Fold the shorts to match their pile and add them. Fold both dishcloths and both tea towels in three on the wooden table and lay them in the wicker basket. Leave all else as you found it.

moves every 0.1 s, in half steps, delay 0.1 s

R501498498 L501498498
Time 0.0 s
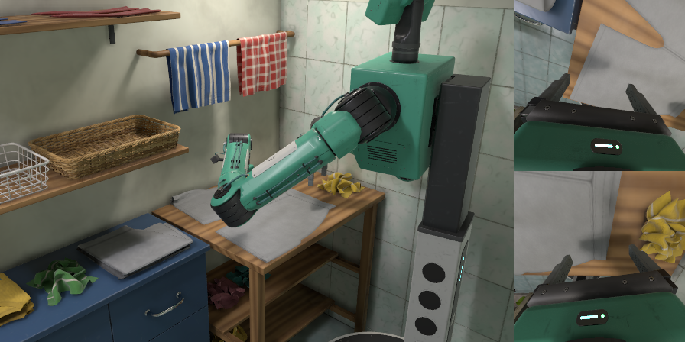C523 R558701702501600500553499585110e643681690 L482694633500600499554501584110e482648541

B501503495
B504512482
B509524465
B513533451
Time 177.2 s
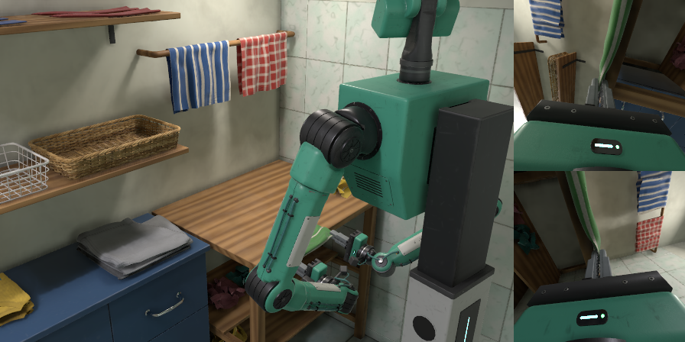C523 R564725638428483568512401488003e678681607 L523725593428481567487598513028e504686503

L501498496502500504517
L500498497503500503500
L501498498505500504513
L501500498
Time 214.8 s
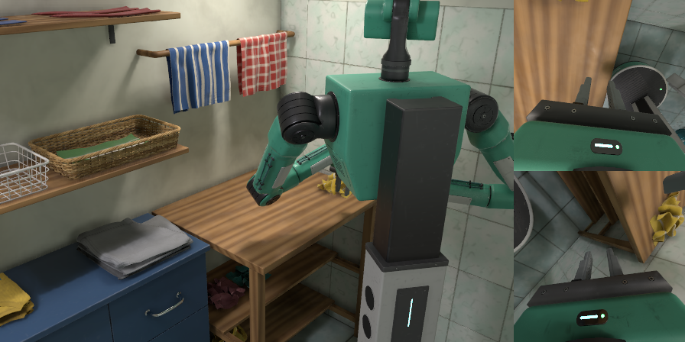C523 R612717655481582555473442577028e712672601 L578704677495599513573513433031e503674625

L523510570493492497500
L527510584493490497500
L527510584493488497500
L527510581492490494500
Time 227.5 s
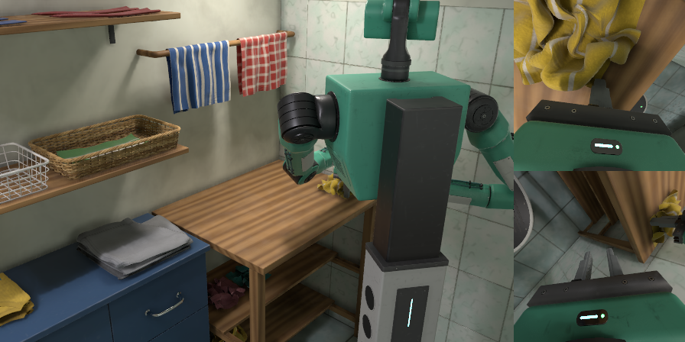C523 R612717655481582555473442577028e712673601 L590727715500600501585500448000e534663641

L509502476498500499500
L508502478
L506502477
L507502475
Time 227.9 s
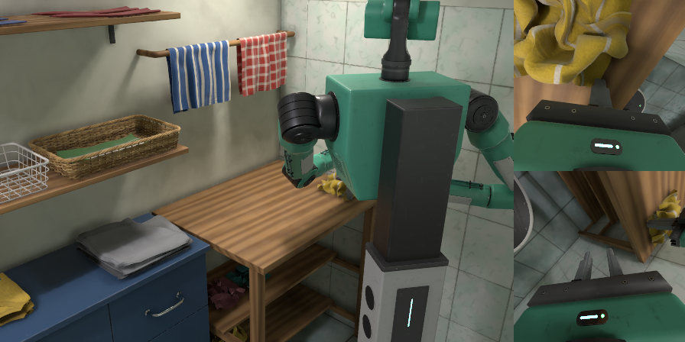C523 R612717655481582555473442577028e712673601 L593727711501600500585499448000e533665639

L508502481
L503502490
hold
L498502496
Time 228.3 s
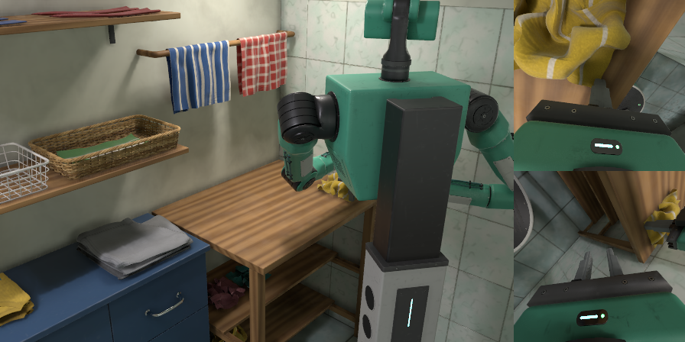C523 R612717655481582555473442577028e712673601 L594727708501600500585499448000e533666638

hold
L498496499500500500510
L498492496500500500508
L498488496500500500504
L498488496
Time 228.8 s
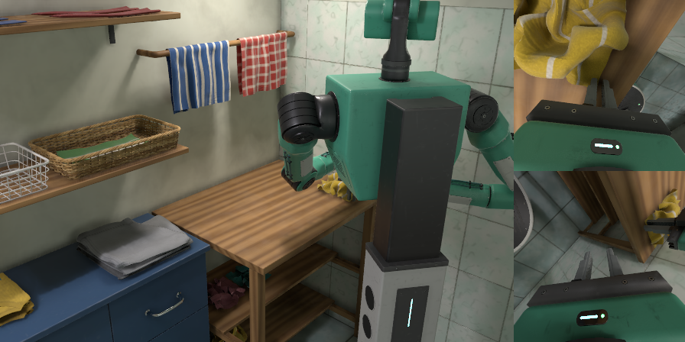C523 R612717655481582555473442577028e712673601 L594726708501600500585499448006e532666638

L496490499502502501516
L490494502502504504500
L486496504502504507510
L485496503504504508500
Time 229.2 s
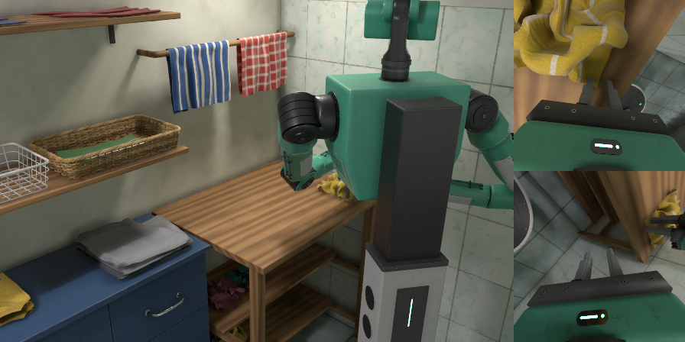C523 R612717655481582555473442577028e712673601 L593725708499600501584502446032e532666638

L489500501503504505500
L493508499
L497510497502500501500
L500506497
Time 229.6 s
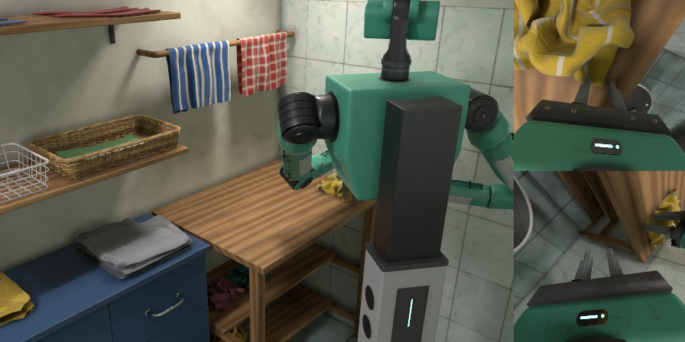C523 R612717655481582555473442577028e712673601 L591726709495600503583505445033e531666638

L500500497500500500500
hold
hold
L498498499
L498502499
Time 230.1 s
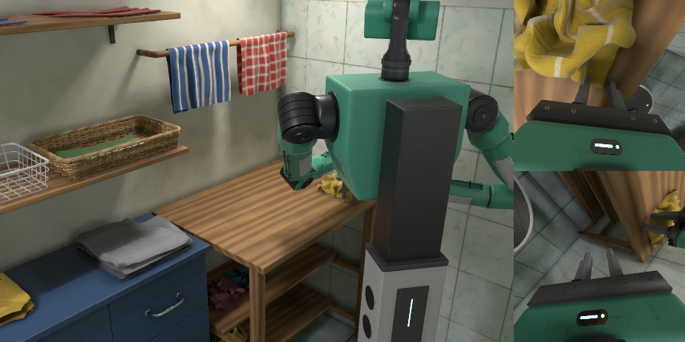C523 R612717655481582555473442577028e712673601 L591726709495600503583506445033e532666638

L498504499
L498504499
L498504499
L498506499
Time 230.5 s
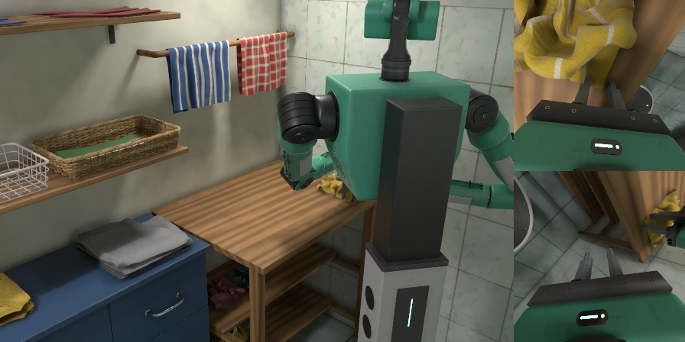C523 R612717654481582555473442577028e712672601 L591727709495600503583506445033e532666638

hold
L498504499
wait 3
L500504497498500499500
hold
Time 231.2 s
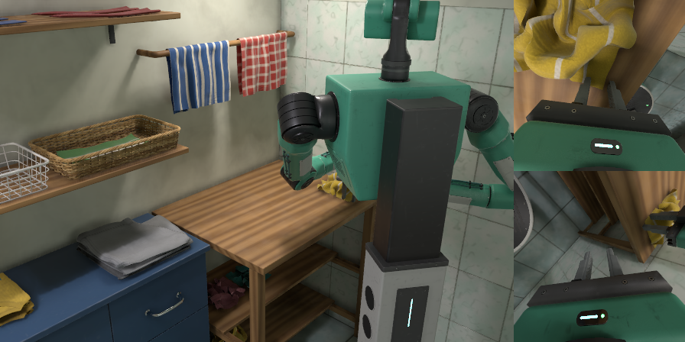C523 R612717655481582555473442577028e712673601 L591727709496600502583505445033e532666638

hold
L500502497501500498500
hold
hold
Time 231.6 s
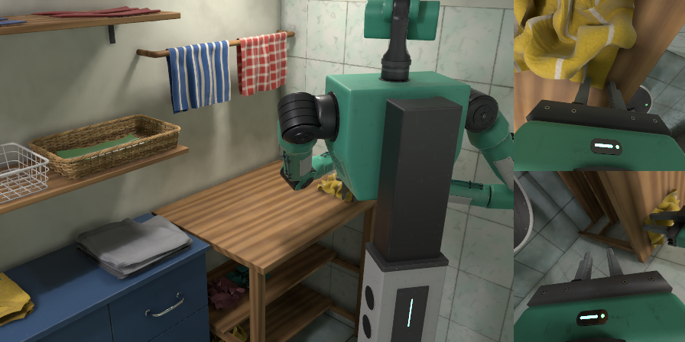C523 R612717655481582555473442577028e712673601 L591727709496600502583504445033e532666638

hold
L500504497500500500493
hold
hold
hold
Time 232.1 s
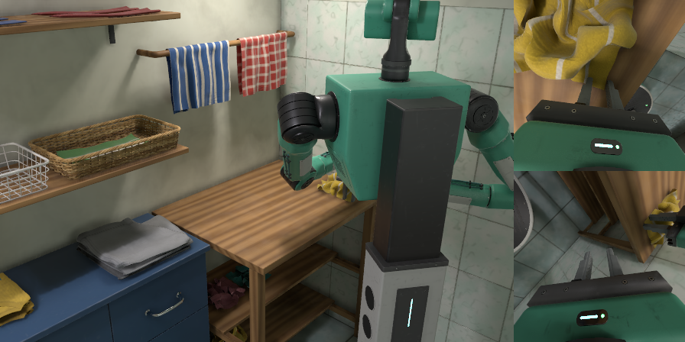C523 R612717654481582555473442577028e712672601 L591727709496600502583505445026e532666638

L497504497500500500492
hold
L498504496
hold
L498504496498500499492
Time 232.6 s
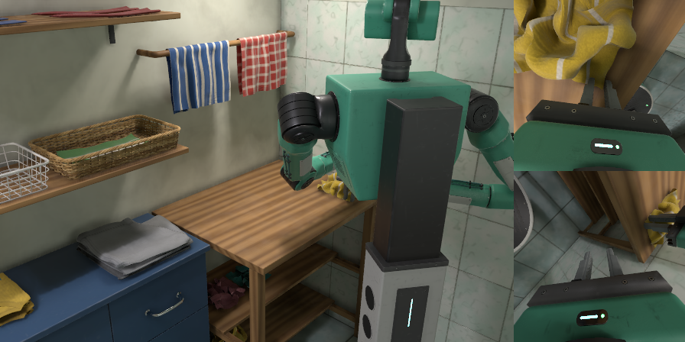C523 R612717655481582555473442577028e712673601 L591727709496600503583505445020e532666638

hold
hold
hold
L498506496500500500496
hold
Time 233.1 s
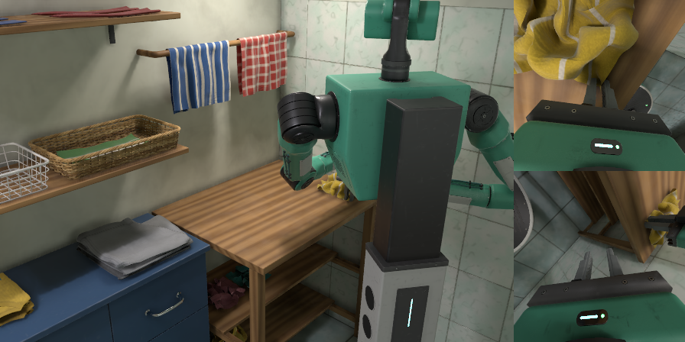C523 R612717655481582555473442577028e712673601 L591727709496600502583504445007e532666638

L498504496
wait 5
L498506496
hold
L498504496
hold
hold
hold
L498506496
hold
L498504496
hold
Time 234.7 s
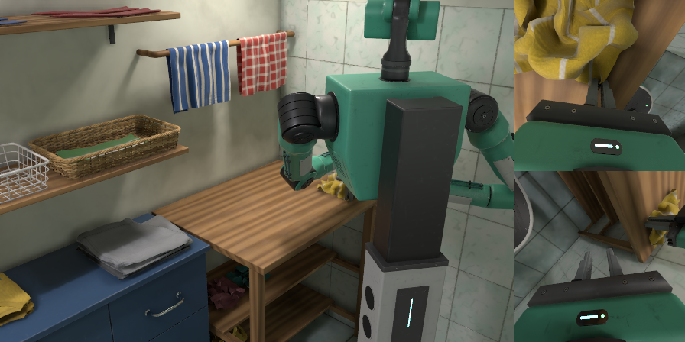C523 R612717655481582555473442577028e712673601 L591727709496600503583505445007e532666638

hold
hold
L498506496
hold
L498504496
hold
hold
hold
L498506496
hold
L498504496
hold
hold
hold
L498506496
hold
L498504496
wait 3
L498506496
hold
L498504496
hold
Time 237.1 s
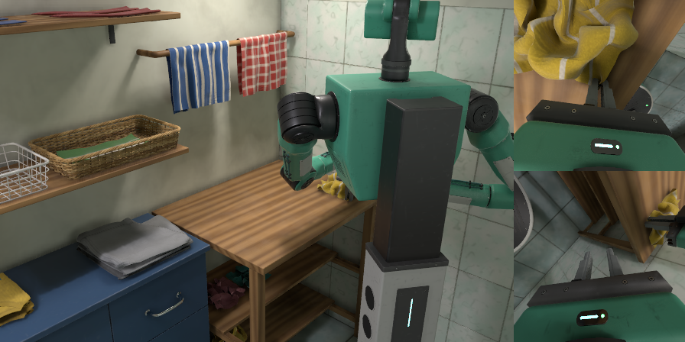C523 R612717655481582555473442577028e712673601 L591727709496600503583505445007e532666638

hold
hold
L498506496
hold
L498504496
hold
hold
hold
L498506496
hold
L498504496
hold
hold
hold
L498506496
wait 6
L497498497
L497496495
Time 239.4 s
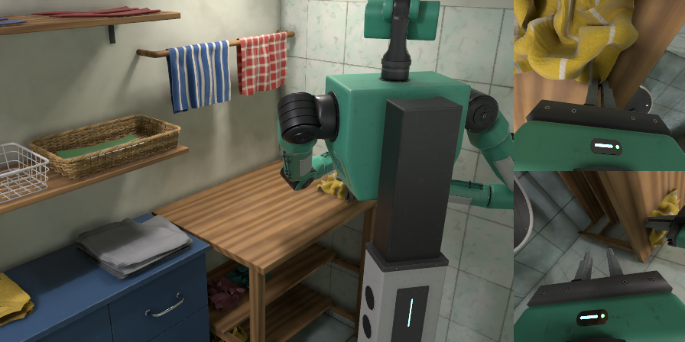C523 R612717655481582555473442577028e712673601 L591727709496600503583505445006e532666638

L495494493498500499495
L495492493
L495490493
L495490493
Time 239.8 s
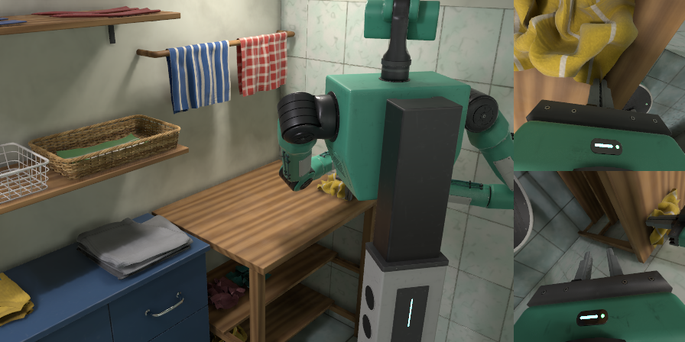C523 R612717655481582555473442577028e712673601 L590726708497600502583504445002e530666638

L493490492
L493490492
L492492491
L492492491
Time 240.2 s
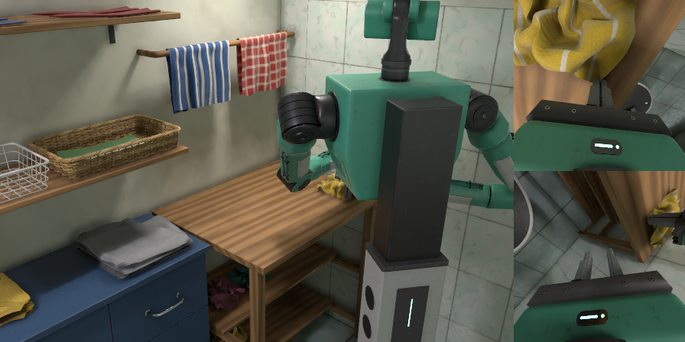C523 R612717655481582555473442577028e712673601 L589724707497600502583504444002e528667637

L493494492
hold
hold
hold
L498498499 B497502504
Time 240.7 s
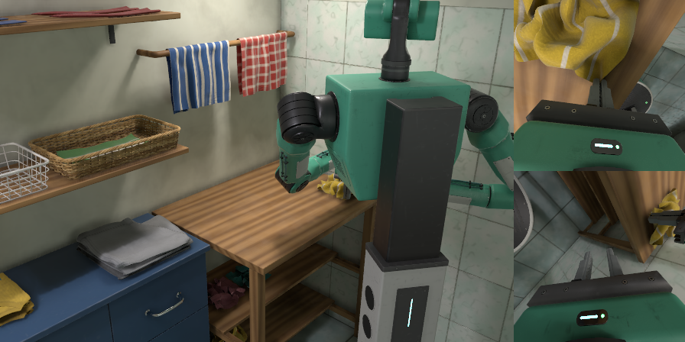C523 R612717655481582555473442577028e712673601 L588724706497600502583504445002e527668637

B488506517
B475512534
B463517550
B456520559
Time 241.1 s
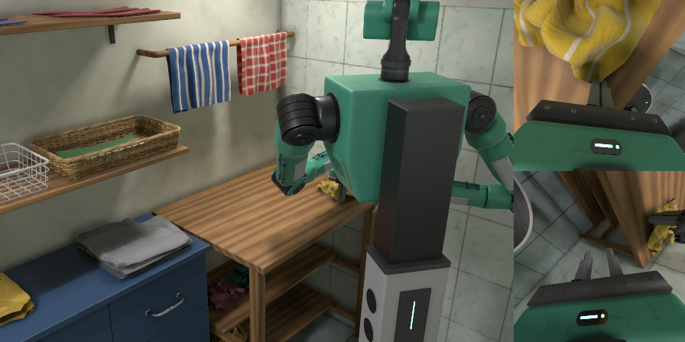C523 R603717649477582553467442575028e704673602 L576724698496600501587504451002e517668620

B453522563
B455521561
B461518554
B471513541
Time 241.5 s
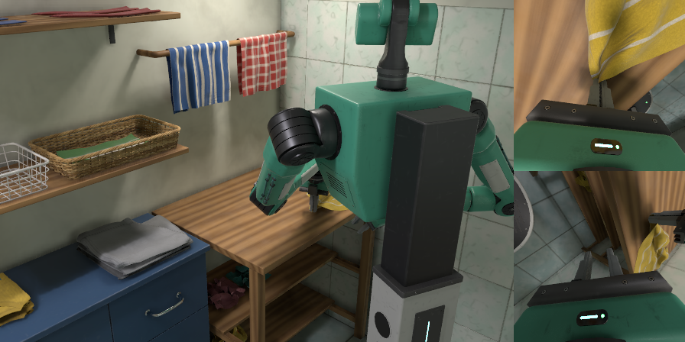C523 R581717627468582548454442567028e690672601 L544723671496600501595504468002e502668585

B483508523
hold
hold
hold
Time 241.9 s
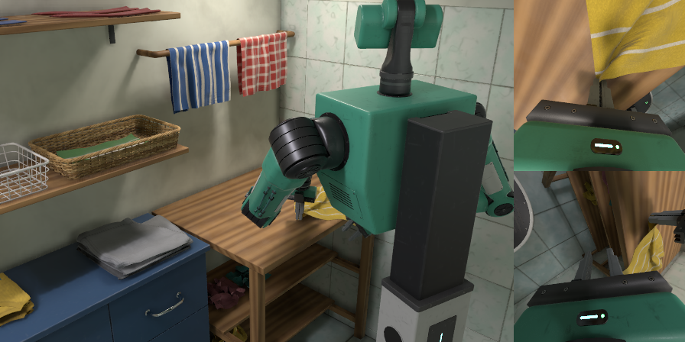C523 R575717620465582546450442564028e686673601 L536723662496600501596504473002e500667577

hold
hold
hold
hold
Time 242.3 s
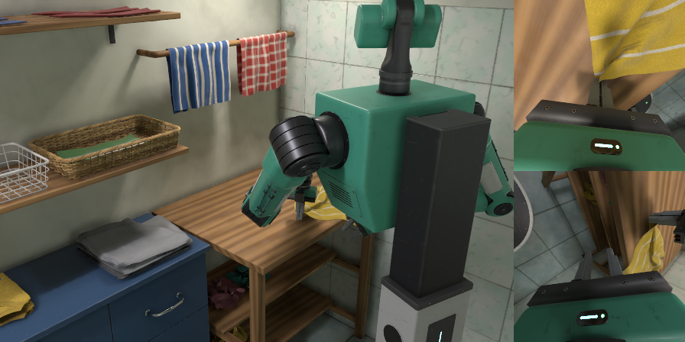C523 R575717620465582546450442564028e687673601 L536723662496600501596504473002e500668577

hold
hold
hold
hold
